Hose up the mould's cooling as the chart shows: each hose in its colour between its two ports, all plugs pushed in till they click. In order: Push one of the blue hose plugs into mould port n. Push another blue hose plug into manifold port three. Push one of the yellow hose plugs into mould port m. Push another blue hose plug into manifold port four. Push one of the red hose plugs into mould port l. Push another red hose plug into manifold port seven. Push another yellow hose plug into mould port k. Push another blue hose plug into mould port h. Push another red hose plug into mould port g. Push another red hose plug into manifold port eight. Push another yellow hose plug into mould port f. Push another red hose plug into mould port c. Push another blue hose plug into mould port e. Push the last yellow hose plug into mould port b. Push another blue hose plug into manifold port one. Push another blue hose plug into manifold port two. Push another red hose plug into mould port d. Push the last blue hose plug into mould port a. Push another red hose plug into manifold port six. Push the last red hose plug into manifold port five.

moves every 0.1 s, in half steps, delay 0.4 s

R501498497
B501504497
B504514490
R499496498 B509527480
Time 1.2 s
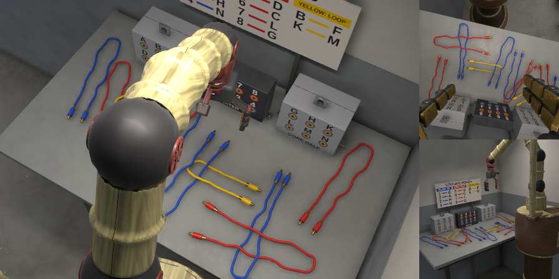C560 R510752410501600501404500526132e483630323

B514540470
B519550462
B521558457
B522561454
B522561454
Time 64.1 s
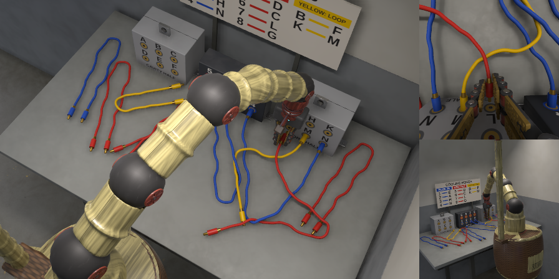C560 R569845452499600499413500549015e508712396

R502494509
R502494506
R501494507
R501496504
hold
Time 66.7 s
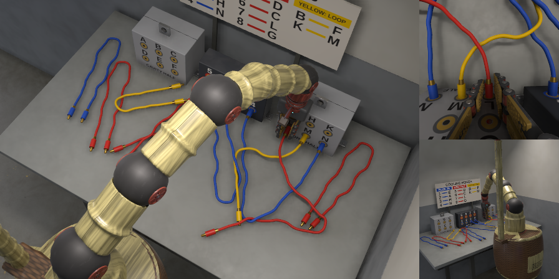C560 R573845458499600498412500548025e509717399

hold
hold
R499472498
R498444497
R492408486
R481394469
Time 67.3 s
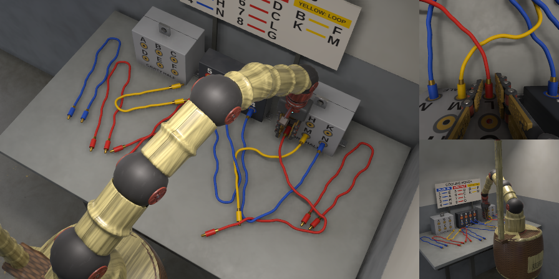C560 R573845458499600498412500548026e509717399

R467404442
R453430417
R442462400498496501500
R439480396498490501500
R432498393498472501500
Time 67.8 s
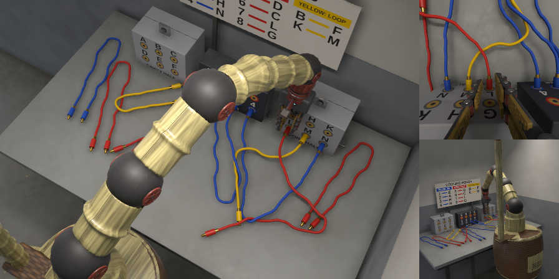C560 R571827454500600499412500548026e505707394

R432502396498450501500
R430502400500428503500
R429502406501412502500
R431504412500404500500
R436504421500400500500
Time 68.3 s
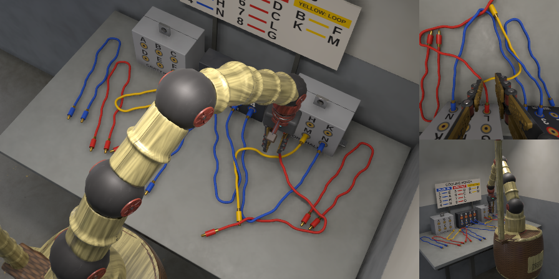C560 R556821430500600499407500536026e494687379

R439502426498400501500
R441504427498400501500
R441504427500400500500
R439504426501400502500
R439506426500400503500
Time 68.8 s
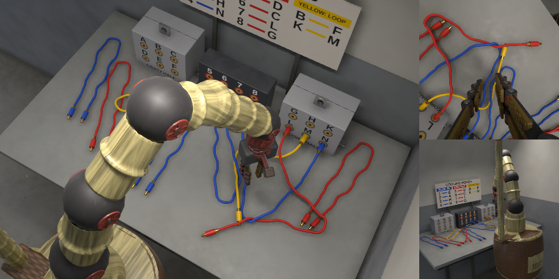C560 R541823409501600500405501468026e484676367

R441514427500402503500
R442534429498402501500
R446550433500408500500
R460564452500434500500
R478568474500464500500
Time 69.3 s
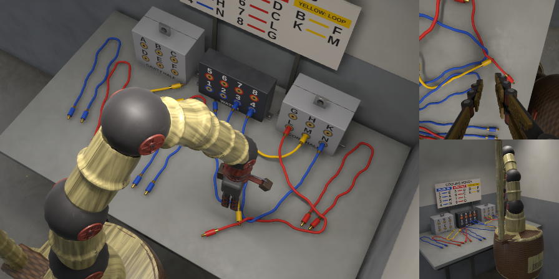C560 R525825389500600500472501404026e476670357

R490558490498486501500
R496540495
R499518498
hold
hold
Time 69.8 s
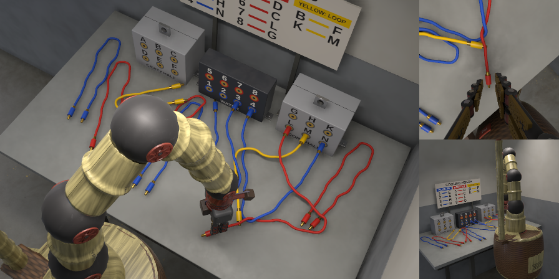C560 R516840377500600500529501404026e479673356

hold
hold
R494508499503498488500
R492520499507498477500
R487532503509498475500
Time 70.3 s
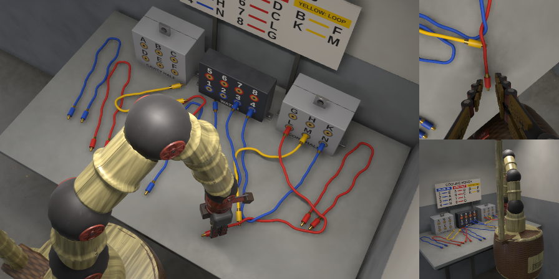C560 R515844377500600500529500404026e484677359

R491536505506498482500
R497536502504498489500
R500530500
R503520500
R504512502
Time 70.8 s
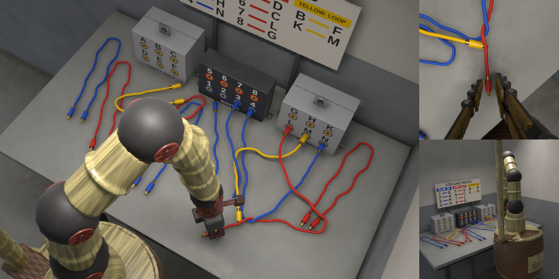C560 R515848378511599504530500405026e481680359

hold
R500500500500500500474
hold
hold
R499500498
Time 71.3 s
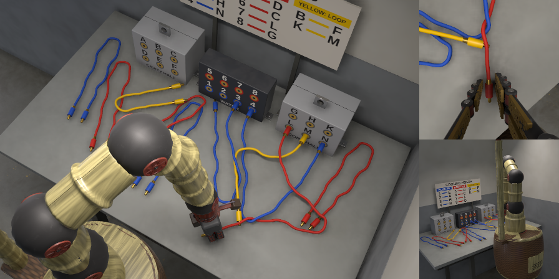C560 R515855378515599505531500405026e476688356

hold
hold
hold
hold
hold
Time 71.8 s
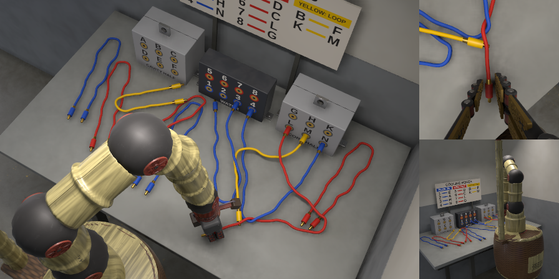C560 R515855378515599504531499405023e476688357

hold
hold
hold
R499484498500500503500
R499472498501500507500
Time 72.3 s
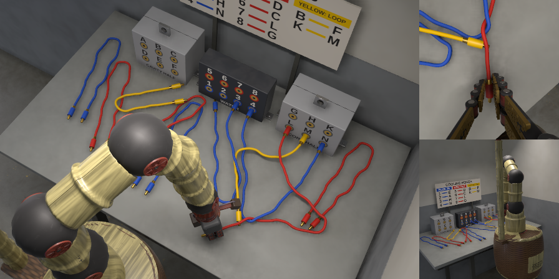C560 R515855378515599505531500405015e476688357

R500464500499500511500
R500464497497502512500
R499458498495502514500e524460512
R496450498494504515500e487466490
R494442502495504516500e471470479
R495442504497502515500e474474483
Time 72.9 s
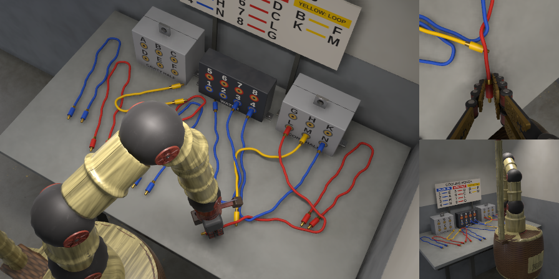C560 R515852378512599505531501405015e484682360

R499434521496514518500
R502418544496534524500
R507418573497556522500
R507438596499572516500
R508464611499584506500
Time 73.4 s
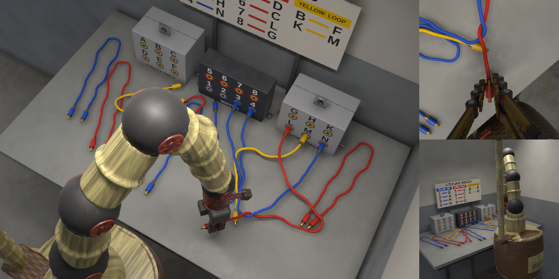C560 R514839379499600500529501404015e483673359

R511480615502588499500
R511488615501588494500
R513488617499588496500
R511488615499590496500
R511488615498590497500
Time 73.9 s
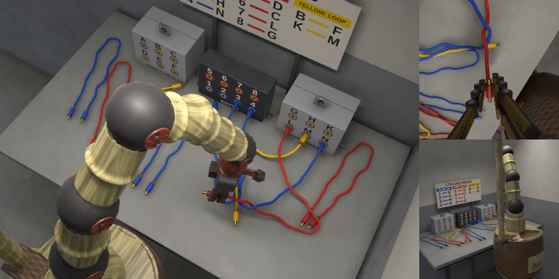C560 R516824397486599503480500402015e477670360

R510490614498588497500
R511488615498588497500
R511490615496588498500
R511490615496588498500
R513496614496588501500
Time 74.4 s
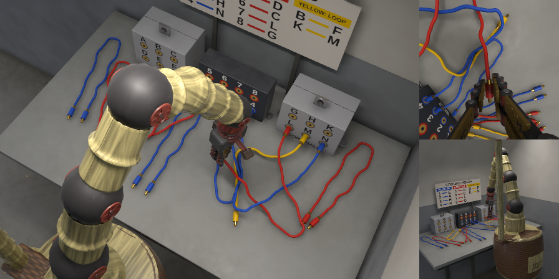C560 R519822426494599508418500443015e476673372

R514500616496586501500
R516516599494570502500
R517534573494544502500
R517538548497520502500
R516524533
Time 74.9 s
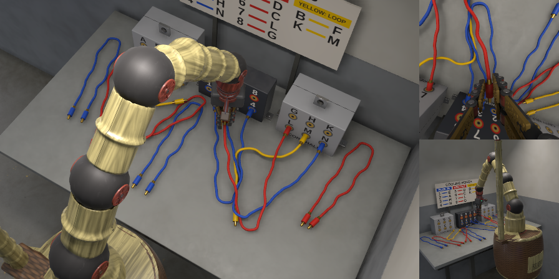C560 R522820456501600506401500516015e476681388

R512506519
R505498506
hold
R499498498500502500500
hold
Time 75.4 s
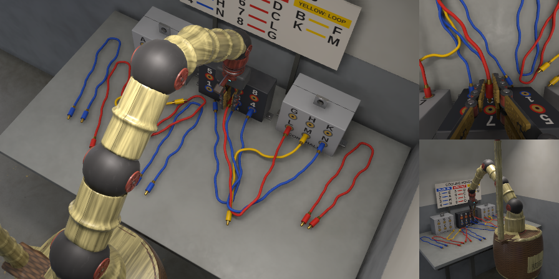C560 R527827475500600500413500549015e481695402

R502498499
hold
R502496499
R505500506498500501500
R508502514
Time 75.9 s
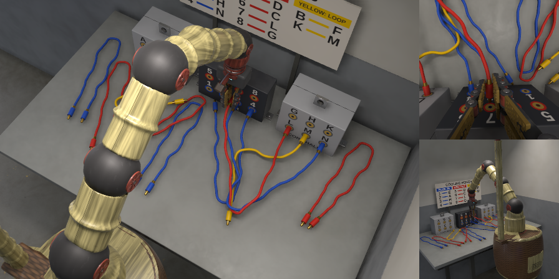C560 R527828476500600501413500549015e482696403

R509502515
R507498512500500500500
R505494509
R504494505500500500500
R504496505
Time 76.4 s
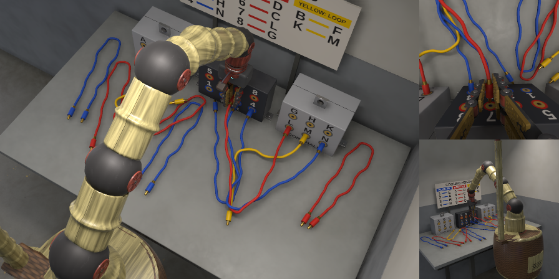C560 R528828477500600500413500549015e483698404

hold
R504496505
hold
R503496500
hold
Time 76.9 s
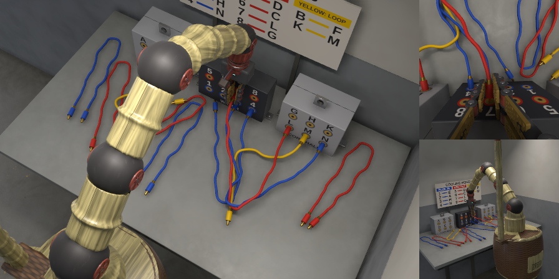C560 R530828480499600499413500549015e484700406

hold
R503496500
R506496508
R509494515
R516492523
R515492526
R517492525
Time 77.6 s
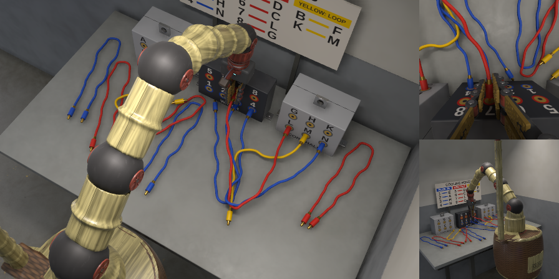C560 R530828480499600499413500549015e484700406

R511492517
R505492506
R500496497
R499496496
hold
